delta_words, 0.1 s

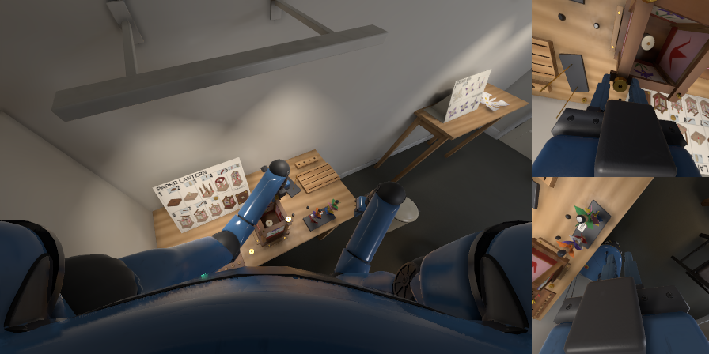R 393 708 269, 6 99 9, 98 -3 -22, 18. L 49 755 370, 0 100 0, -88 0 -48, 36. Base. Camera 965, 0 84 54, 100 0 0

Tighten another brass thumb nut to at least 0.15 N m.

R right 0 L right 0 tipaway 0 open 1 B500500500
